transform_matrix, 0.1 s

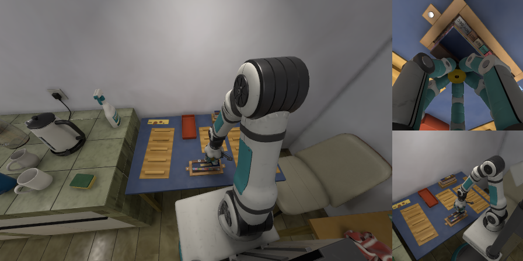R 387 -28 83, 1 0 -100, 31 95 0, 19, tips 0 -18 147, 16 -5 147, 10 13 146, -11 15 147, -18 -5 147. Base. Camera 16 168 844, 62 -16 -77, -24 -97 0
matrix: -0.950 0.312 0.009 0.387 0.312 0.950 0.000 -0.028 -0.008 0.003 -1.000 0.083; gripper: 0.019; thumb: 0.000 -0.018 0.147; index: 0.016 -0.005 0.147; middle: 0.010 0.013 0.146; ring: -0.011 0.015 0.147; little: -0.018 -0.005 0.147
base: 0.000 0.000 0.000

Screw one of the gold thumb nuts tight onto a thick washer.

matrix: -0.711 0.703 0.007 0.387 0.703 0.711 -0.005 -0.028 -0.008 0.002 -1.000 0.082; gripper: 0.005; thumb: 0.000 -0.011 0.143; index: 0.007 -0.002 0.142; middle: 0.005 0.008 0.142; ring: -0.005 0.006 0.142; little: -0.007 -0.004 0.142
